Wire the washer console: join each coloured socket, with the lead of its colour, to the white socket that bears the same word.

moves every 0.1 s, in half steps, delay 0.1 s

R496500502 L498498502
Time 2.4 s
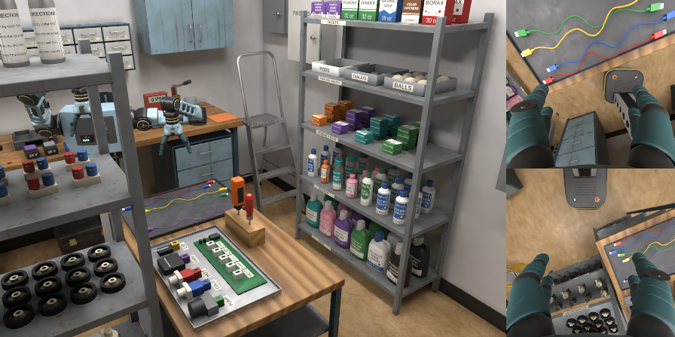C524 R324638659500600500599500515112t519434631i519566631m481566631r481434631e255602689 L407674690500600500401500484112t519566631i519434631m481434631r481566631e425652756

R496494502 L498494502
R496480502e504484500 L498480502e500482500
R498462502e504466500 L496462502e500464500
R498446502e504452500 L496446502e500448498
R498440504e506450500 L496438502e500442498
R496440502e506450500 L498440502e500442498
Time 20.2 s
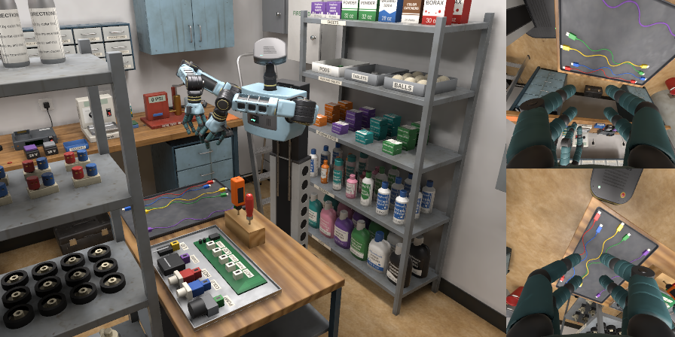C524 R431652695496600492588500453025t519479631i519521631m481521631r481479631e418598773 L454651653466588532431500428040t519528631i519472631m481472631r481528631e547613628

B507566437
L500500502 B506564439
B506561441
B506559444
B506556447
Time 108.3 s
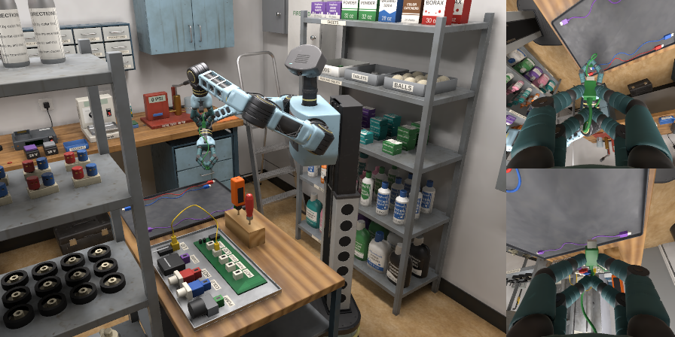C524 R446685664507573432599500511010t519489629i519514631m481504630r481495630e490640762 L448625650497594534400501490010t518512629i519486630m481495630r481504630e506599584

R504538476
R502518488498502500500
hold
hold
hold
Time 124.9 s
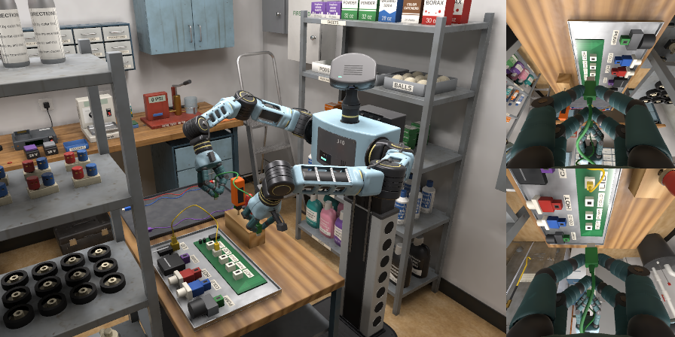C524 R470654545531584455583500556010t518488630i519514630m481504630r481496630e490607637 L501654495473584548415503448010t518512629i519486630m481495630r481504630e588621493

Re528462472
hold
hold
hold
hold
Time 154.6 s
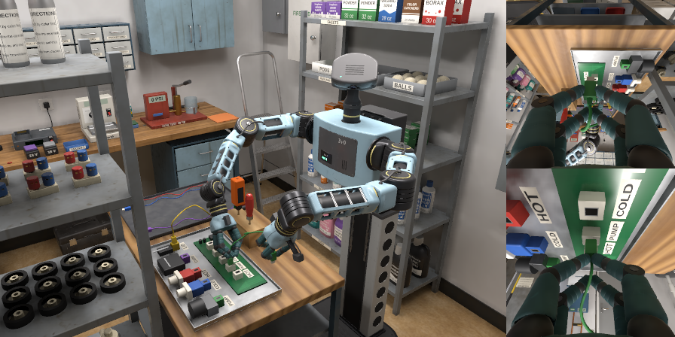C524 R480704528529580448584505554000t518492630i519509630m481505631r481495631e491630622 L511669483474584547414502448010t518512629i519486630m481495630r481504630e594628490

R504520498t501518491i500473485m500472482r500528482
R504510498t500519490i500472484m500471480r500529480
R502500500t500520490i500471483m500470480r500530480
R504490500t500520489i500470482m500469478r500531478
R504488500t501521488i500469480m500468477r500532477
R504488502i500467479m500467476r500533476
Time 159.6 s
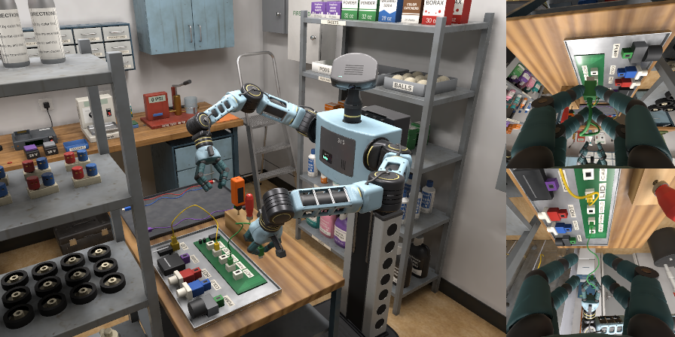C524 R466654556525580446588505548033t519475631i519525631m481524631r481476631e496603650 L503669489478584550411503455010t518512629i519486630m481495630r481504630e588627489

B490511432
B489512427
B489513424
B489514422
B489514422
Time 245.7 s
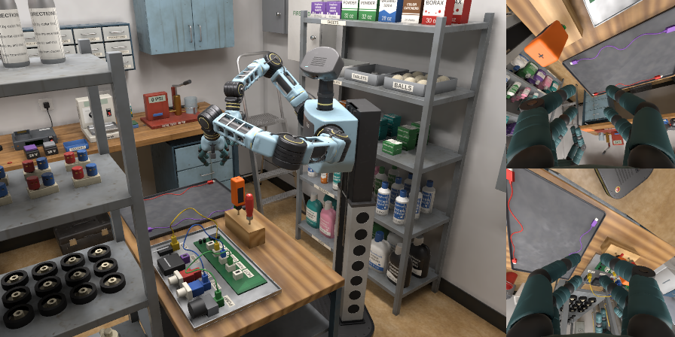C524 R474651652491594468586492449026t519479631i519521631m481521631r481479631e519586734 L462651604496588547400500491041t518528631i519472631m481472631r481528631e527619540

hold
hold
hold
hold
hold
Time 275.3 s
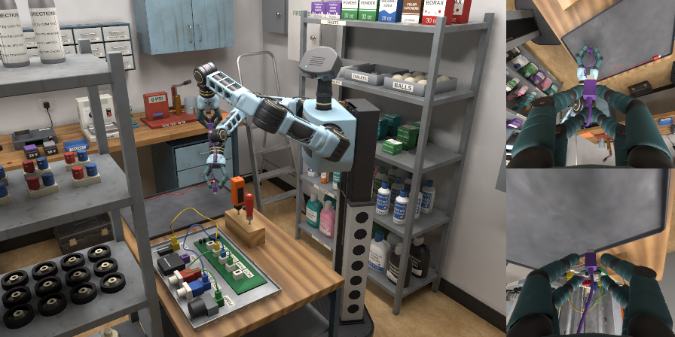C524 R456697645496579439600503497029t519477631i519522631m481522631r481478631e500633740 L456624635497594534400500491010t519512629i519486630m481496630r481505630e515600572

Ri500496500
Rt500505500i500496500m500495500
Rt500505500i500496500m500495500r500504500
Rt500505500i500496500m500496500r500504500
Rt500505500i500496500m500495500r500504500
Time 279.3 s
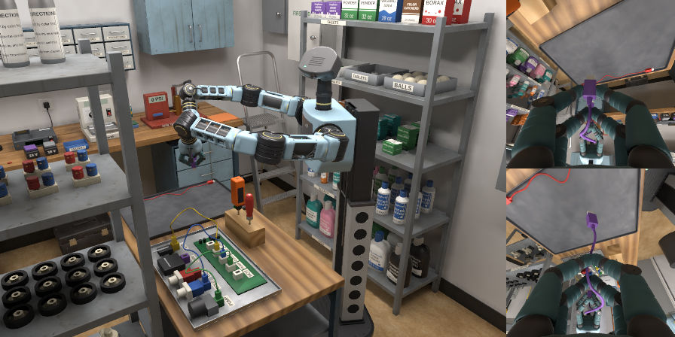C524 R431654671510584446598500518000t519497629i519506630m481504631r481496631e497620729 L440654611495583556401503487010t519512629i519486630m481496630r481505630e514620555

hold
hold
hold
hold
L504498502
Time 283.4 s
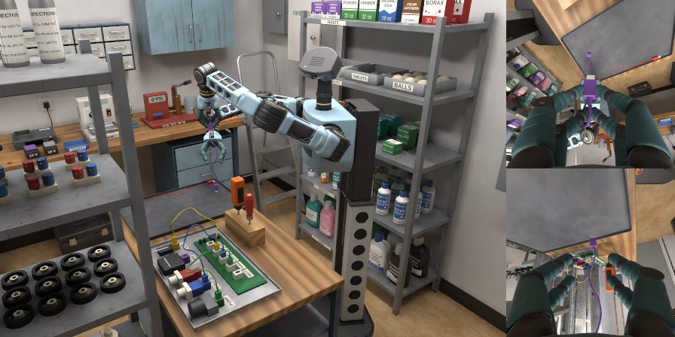C524 R453679671507568427600500509047t519468631i519532631m481532631r481468631e512635756 L456624635497594534400500491010t519512629i519486630m481496630r481505630e515600572

R504484484
R506480474
R506482464
R506492456
R506502450
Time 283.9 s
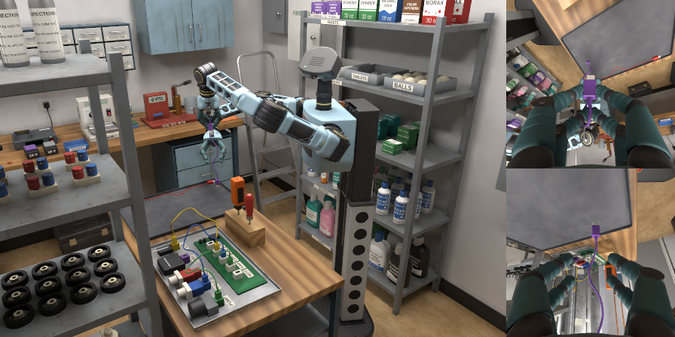C524 R454676668507568427600500509047t519468631i519532631m481532631r481468631e510634755 L456624635497594534400500491010t519512629i519486630m481496630r481505630e515600572

R506510452
R506512458
R504512468
R506508478
R504504488
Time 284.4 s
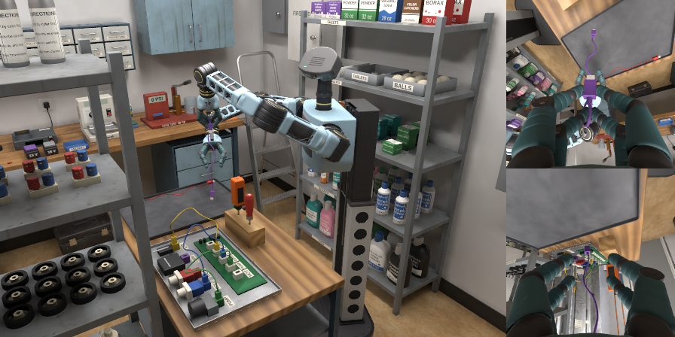C524 R454678658507568427600500509047t519468631i519532631m481532631r481468631e507634750 L456624635497594534400500491010t519512629i519486630m481496630r481505630e515600572

hold
hold
hold
hold
hold
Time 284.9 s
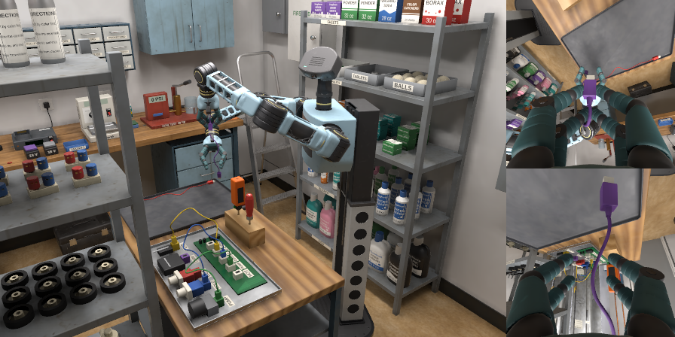C524 R454678656507568427600500509047t519468631i519532631m481532631r481468631e506634749 L456624635497594534400500491010t519512629i519486630m481496630r481505630e515600572

hold
hold
hold
hold
hold
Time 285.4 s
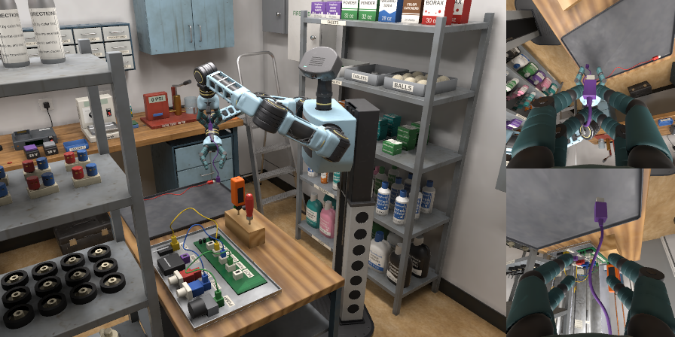C524 R454678656507568427600500509047t519468631i519532631m481532631r481468631e506634749 L456624635497594534400500491010t519512629i519486630m481496630r481505630e515600572

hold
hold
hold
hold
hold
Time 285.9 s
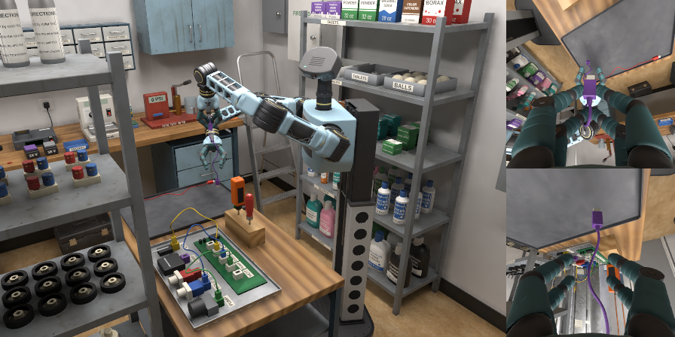C524 R454678656507568427600500509047t519468631i519532631m481532631r481468631e506634749 L456624635497594534400500491010t519512629i519486630m481496630r481505630e515600572

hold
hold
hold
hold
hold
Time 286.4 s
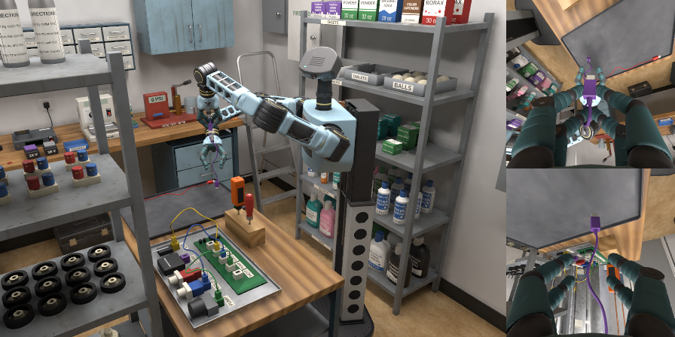C524 R454678656507568427600500509047t519468631i519532631m481532631r481468631e506634749 L456624635497594534400500491010t519512629i519486630m481496630r481505630e515600572

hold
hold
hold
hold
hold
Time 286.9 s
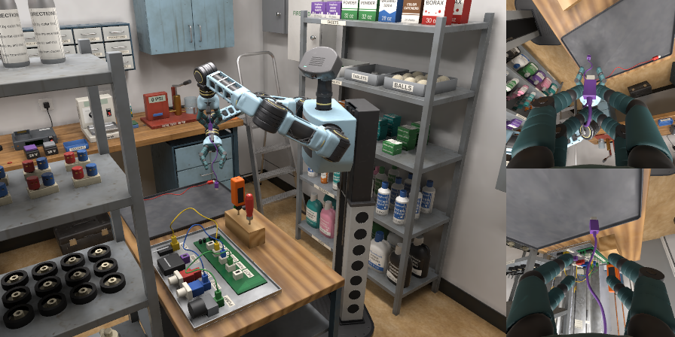C524 R454678656507568427600500509047t519468631i519532631m481532631r481468631e506634749 L456624635497594534400500491010t519512629i519486630m481496630r481505630e515600572

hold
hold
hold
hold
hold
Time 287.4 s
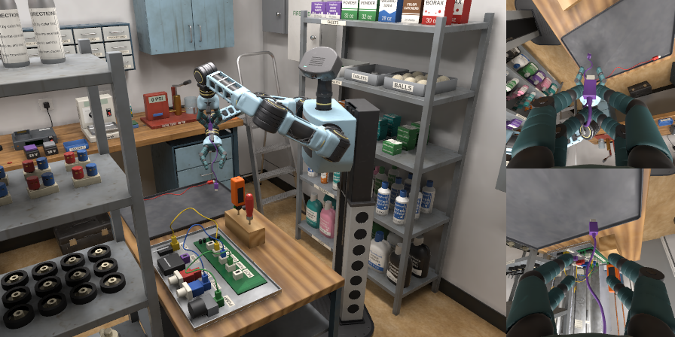C524 R454678656507568427600500509047t519468631i519532631m481532631r481468631e506634749 L456624635497594534400500491010t519512629i519486630m481496630r481505630e515600572

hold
R504504496502500500500t500501500m500499500r500501500
R504512494506500502500t500510498i500486497m500485497r500514497
R506522492510500502500t500503500i500496500m500496500r500504500
R508532490514500504500t500513497i500480495m500481495r500519495
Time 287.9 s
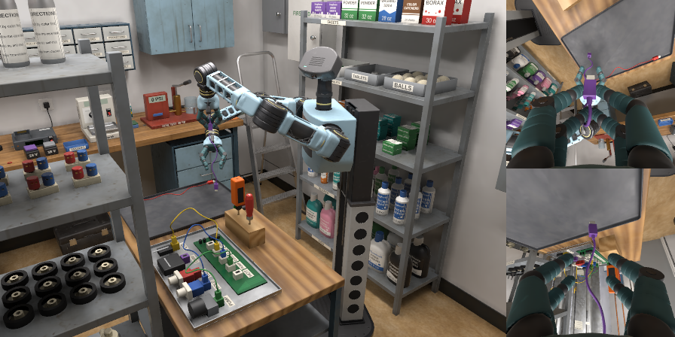C524 R455679656507569428600500509043t519471631i519530631m481529631r481470631e506634749 L456624635497594534400500491010t519512629i519486630m481496630r481505630e515600572

R510538490518500504500t500498501i500503501m500504501r500497501
R510538488520500504500
R510538488520500504500
R508536490518500504500r500495501
R508530492514500504500
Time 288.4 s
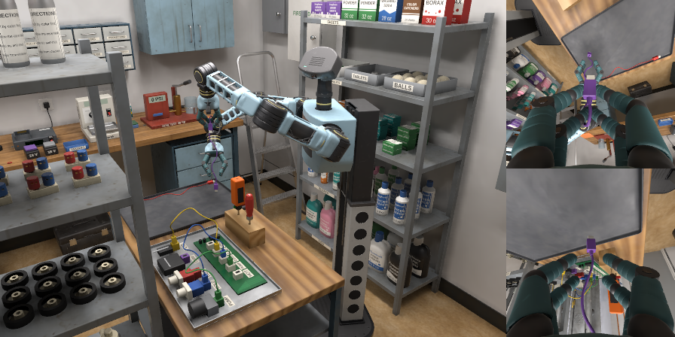C524 R456687654505577436600501509035t519474631i519525630m481525630r481475630e503633746 L456624635497594534400500491010t519512629i519486630m481496630r481505630e515600572

R506522494510500502500
hold
hold
hold
hold
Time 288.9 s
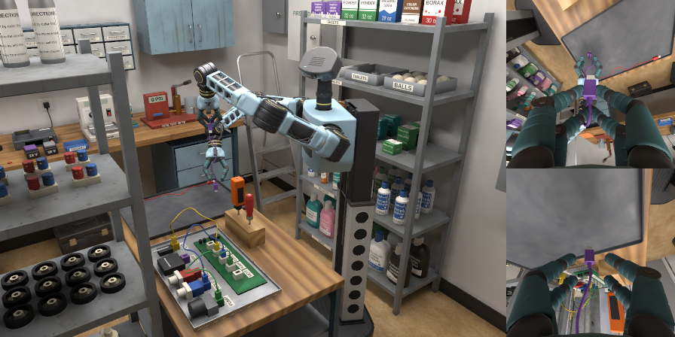C524 R457693653504582443600502510039t519472631i519527631m481528631r481472631e502633743 L456624635497594534400500491010t519512629i519486630m481496630r481505630e515600572

hold
R502504494500504500500t500504499i500496499m500495499r500505499
R502508488498506500500t500515495i500478493m500478493r500522493e496494492
R502514480496512500500t500504499i500494499m500494499r500506499e494496490
R502516474496514500500t500516495i500477491m500477491r500523491e494502490
R502516472496514500500t500495502i500508503m500508503r500492503
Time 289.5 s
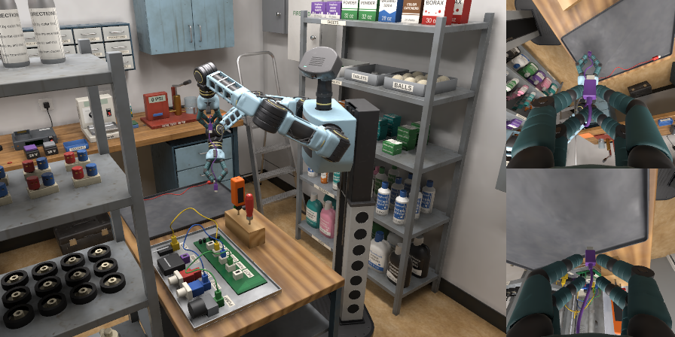C524 R456694651501581442600502505018t519481629i519516628m481516628r481484628e501632742 L456624635497594534400500491010t519512629i519486630m481496630r481505630e515600572

R502512472496510500500t500495502
R502508478
R502504484
hold
hold
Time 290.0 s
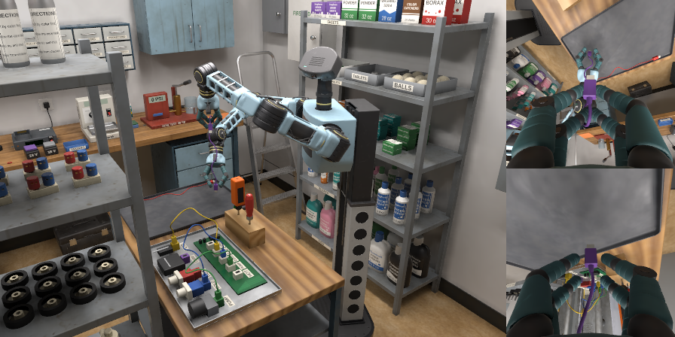C524 R456697646498580440600502499029t519478631i519522631m481522631r481478631e500633740 L456624635497594534400500491010t519512629i519486630m481496630r481505630e515600572

hold
Rt500504500i500496500m500496500r500504500
hold
Rm500496500
Rt500504500i500496500m500496500r500504500
Rt500504500i500496500m500496500r500504500
Rm500496500r500504500
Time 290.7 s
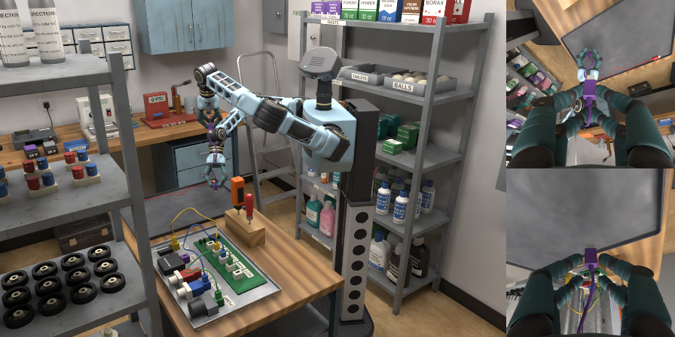C524 R456697646498580440600502499020t519483631i519518631m481518631r481482631e500633740 L456624635497594534400500491010t519512629i519486630m481496630r481505630e515600572

Rt500504500i500496500m500496500r500504500
Rt500504500i500496500m500496500r500504500
Rt500499500i500501500m500496500r500504500
Rm500496500r500504500
Rm500496500r500504500
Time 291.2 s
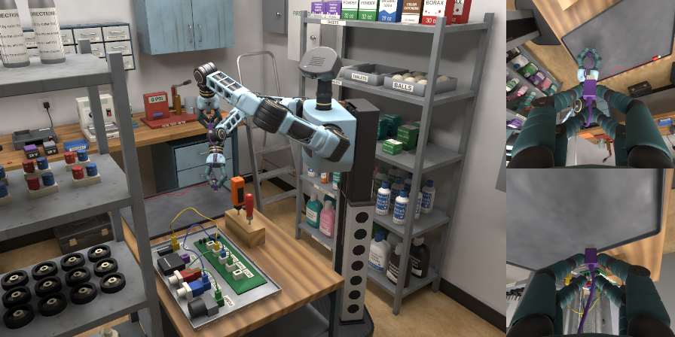C524 R456697646498580440600502499016t519485631i519517631m481513631r481487631e500633740 L456624635497594534400500491010t519512629i519486630m481496630r481505630e515600572

Rm500496500r500504500
Rm500501500r500499500
Rt500513495i500480492m500482491r500517491
Rt500504500i500496500m500496500r500504500
Rt500498501i500502501
Rm500499502
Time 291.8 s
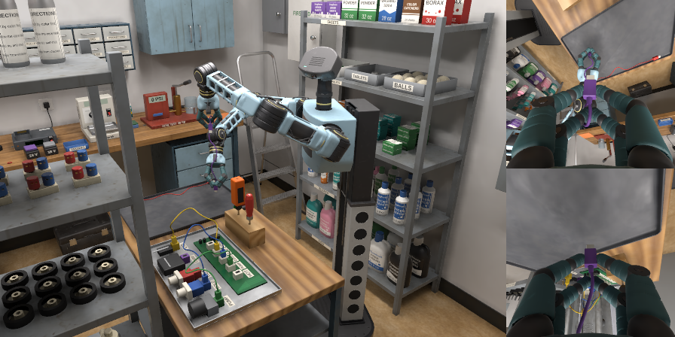C524 R456697646498580440600502499013t519486630i519515630m481506629r481494629e500633740 L456624635497594534400500491010t519512629i519486630m481496630r481505630e515600572

Rt500504499i500493498m500495498r500505498
Rt500519491i500472486m500475484r500524485
Rt500530482i500458470m500462467r500538468
Rt500533478i500455462m500458459r500542460
Rt500531480m500459461r500541461
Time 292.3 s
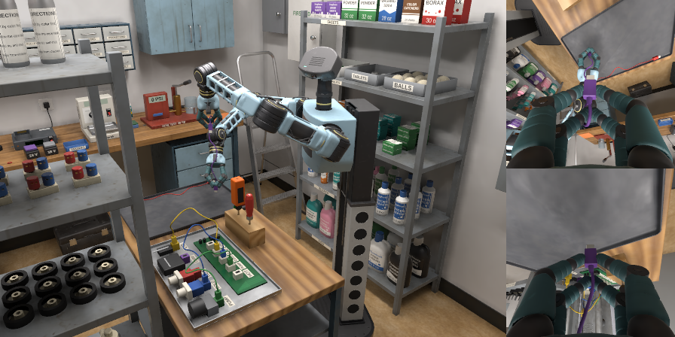C524 R456697646498580440600502499010t519487630i519514631m481505630r481495630e500633740 L456624635497594534400500491010t519512629i519486630m481496630r481505630e515600572

R502494502i500455462
R502484510t500530481
R500466522502498500500 L502502496
R498444536502494500500 L498510490502500500500
R488428546504492500500 L492522480506500500500
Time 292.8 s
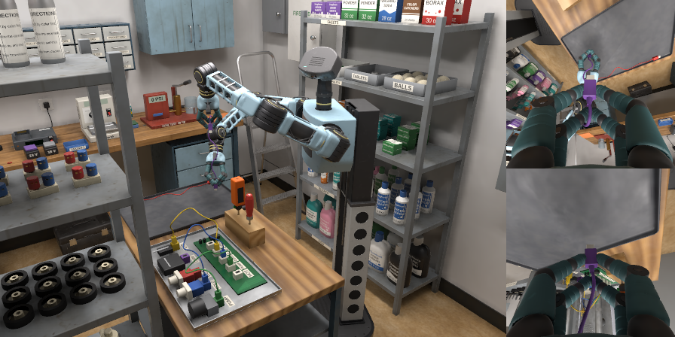C524 R456695647498580441600502499010t519488629i519514631m481504630r481495630e501632741 L456624635497594534400500491010t519512629i519486630m481496630r481505630e515600572

R476418550504490500500 L482536468510498500500
R460414550504488498500 L474548458512496500500
R448412548504488498500 L470556450514496500500
R438412548504488498500 L470560448516498500500
R434410546504488498500 L470560448516498500500
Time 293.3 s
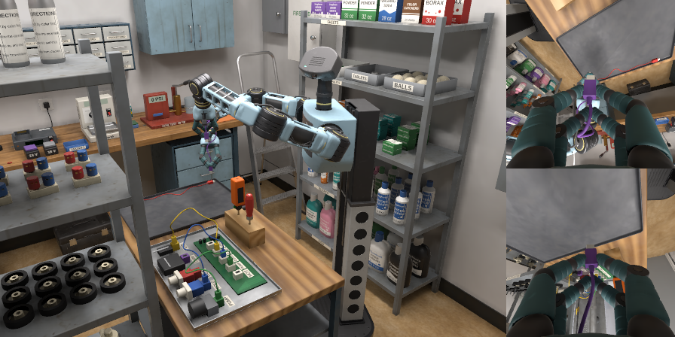C524 R449677658503582443600501507010t519488629i519514631m481504630r481495630e503627744 L452633628497591540401501489010t519512629i519486630m481496630r481505630e514606565

R434412546504488500500 L470560450514496500500
R438416544504488500500 L470560450514496500500
R448428538504490500500 L470558452514496500500
R460446528502492500500 L472554452514496500500
R476466516 L476546460512498500500
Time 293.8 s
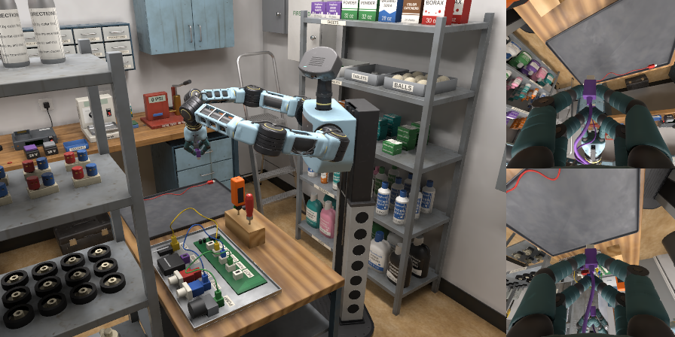C524 R435658669509583445599500516010t519488629i519514631m481504630r481495630e498622734 L444647617496586551401503487010t519512629i519486630m481496630r481505630e514616557

L484534470508498500500
L490522482
R504498502
hold
hold
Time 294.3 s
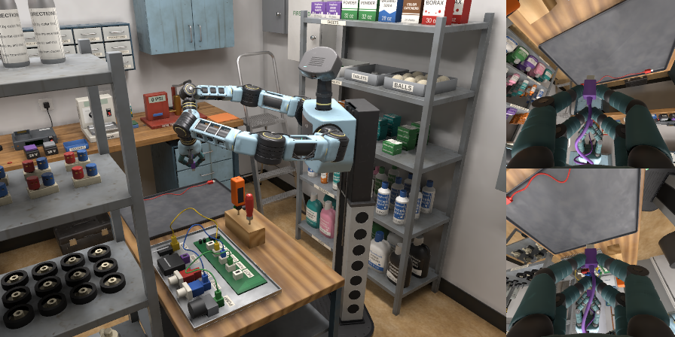C524 R431654671510584446598500518010t519488629i519514631m481504630r481495630e497620729 L440654611495583556401504486010t519512629i519486630m481496630r481505630e514621555

hold
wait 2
R504500502 L504498502502500500500
L504498504
Rt500529482i500455461
hold
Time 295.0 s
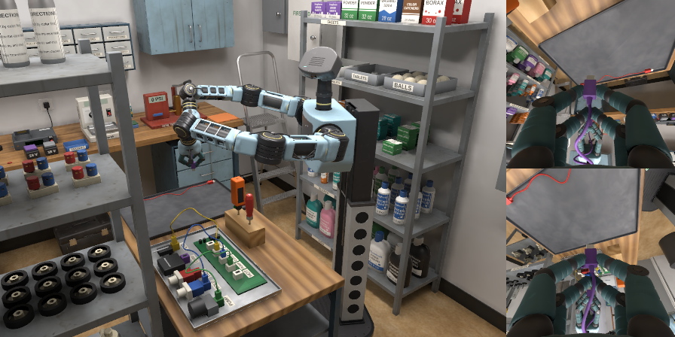C524 R431654671510584446598500518010t519488629i519514631m481504630r481495630e497620729 L440654611495582557401504486010t519512629i519486630m481496630r481505630e514621555

L504498500
hold
B500500501
B500504509
B499511523
B499519540
B498525554
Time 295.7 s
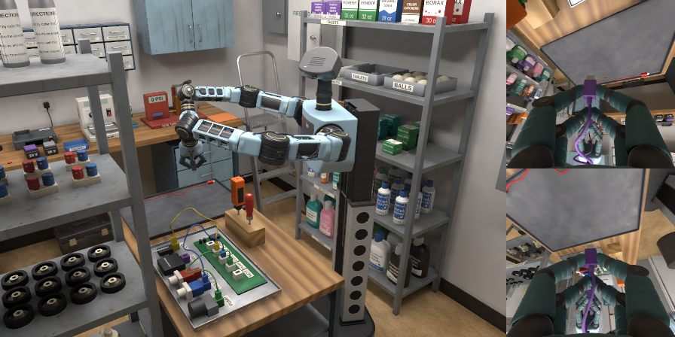C524 R431655663512583446598500522010t519488629i519514630m481504630r481495630e495620725 L442654604493583556402504482010t519512629i519486630m481496630r481505630e517621551

B498529563
R506498494502500500500 B497531568
B497531569
B497529565
B498526556
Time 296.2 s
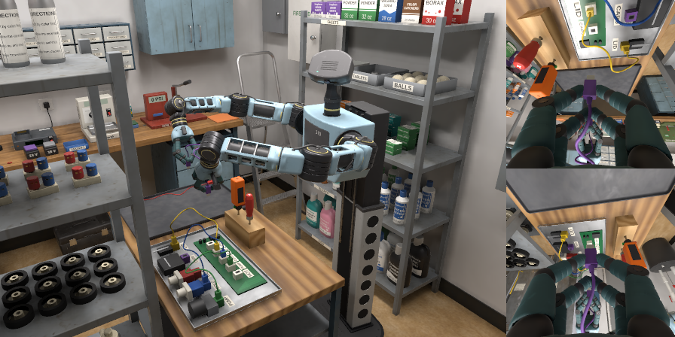C524 R437654608525584451589500545010t519488629i519514630m481504630r481495630e484620687 L462654554479582553409504458010t519512629i519486630m481496630r481505630e546621523

B498520544
R500500506 B499513528
B500505512
hold
hold
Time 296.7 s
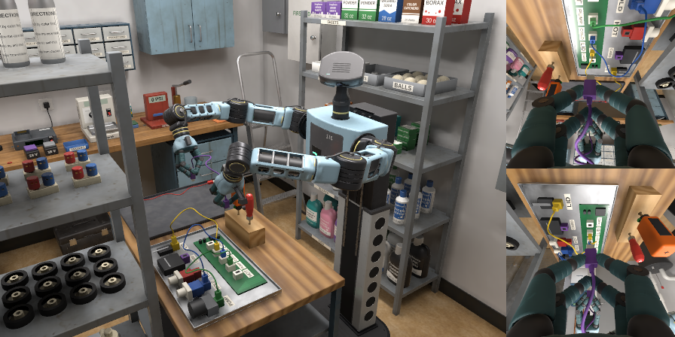C524 R444654584530584455584500555010t519488629i519514630m481504630r481495630e481620664 L476654532473582551415504448010t519512629i519486630m481496630r481505630e566621510

hold
hold
hold
hold
Ri500455460
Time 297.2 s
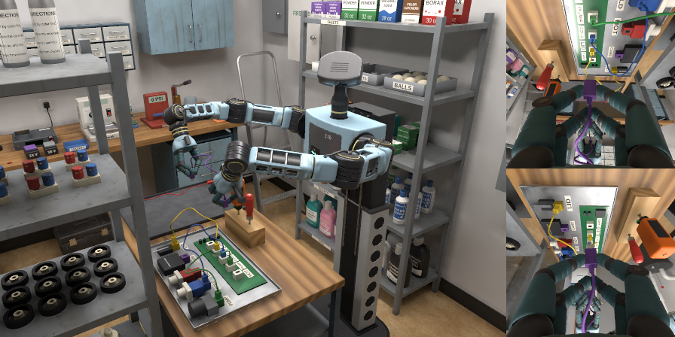C524 R444654585530584455584500555010t519488629i519514630m481504630r481495630e481620664 L475654533474582550414504448010t519512629i519486630m481496630r481505630e565621510

R502502504
R508510494 L506502498
R516524482 L512508490
R528544462502500498500 L522516476
R536566446 L530524466
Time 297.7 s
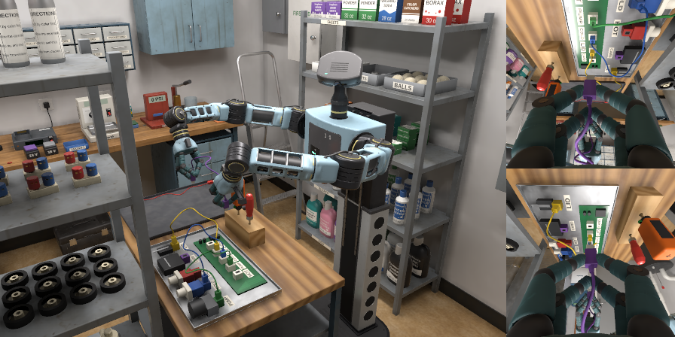C524 R445657583530584454584500555010t519488629i519514630m481504630r481495630e481621664 L476655532473582550414504448010t519512629i519486630m481496630r481505630e566621510

R544582432502500496500 L536532458
R548590428 L540536452
R546592430500500496500 L542538452
R542592436 L542538450500502500500
R534590450500502498500 L540536454
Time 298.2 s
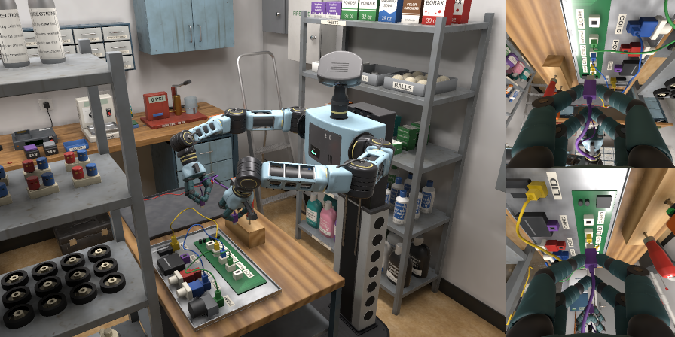C524 R454676568533584456584496555010t519488629i519514630m481504630r481495630e481629656 L484663522473582550414504448010t519512629i519486630m481496630r481505630e574625505

R526588466 L536530458
R516582480 L528524470
R510574490t500531480i500455463 L520516480
R506560496 L512508490
R504546502
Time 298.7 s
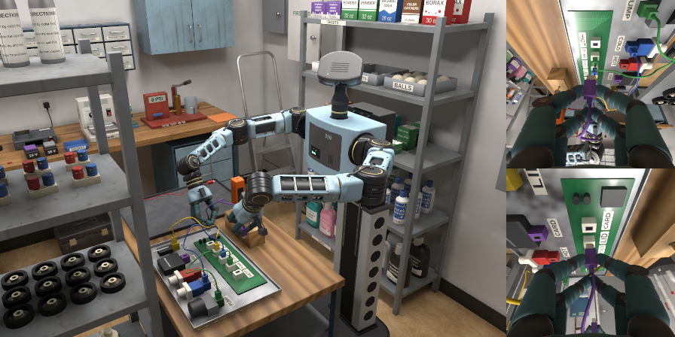C524 R459695561533583456584495554010t519488629i519514630m481504630r481495630e483638649 L490669514474582551414504449010t519512629i519486630m481496630r481505630e580628501

R502530504
R502518504
hold
hold
hold
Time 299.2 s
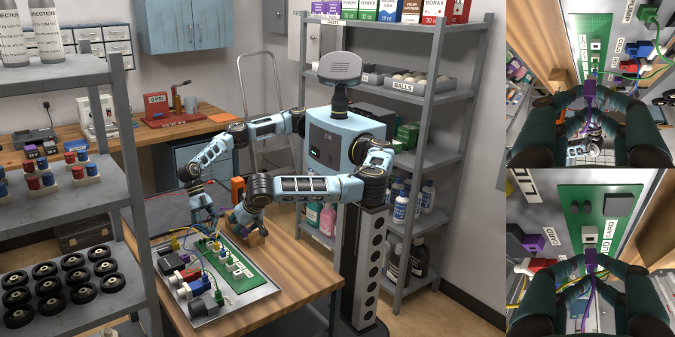C524 R459701561533583456584496554010t519488629i519514630m481504630r481495630e484642648 L491669513474582551414504449010t519512629i519486630m481496630r481505630e580629501

R502498502
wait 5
R502498506 L500500504
hold
R502498506
L502498504
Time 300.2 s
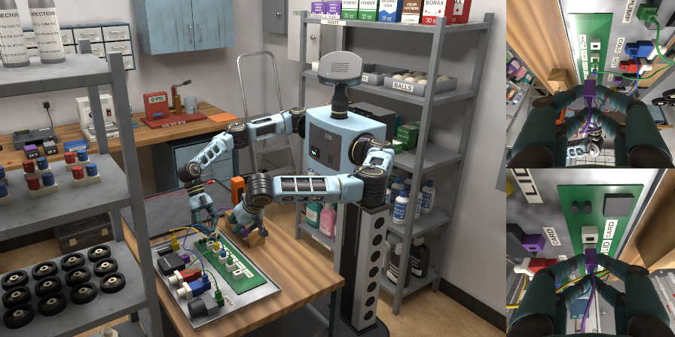C524 R459701561533583456584496554010t519488629i519514630m481504630r481495630e484642648 L490669514474582551414504449010t519512629i519486630m481496630r481505630e580629501

R502498504
hold
hold
R504506502
R504514502
R506520500
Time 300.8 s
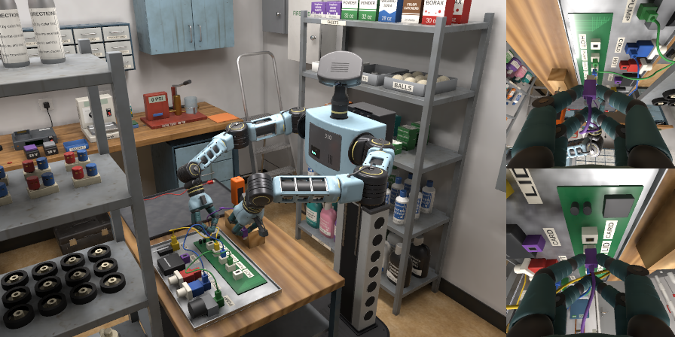C524 R459702561533583456584496554010t519488629i519514630m481504630r481495630e483642648 L490669514474582551414504449010t519512629i519486630m481496630r481505630e580629501

R506520498
R506518498
R504516498
R504514500
R502512502
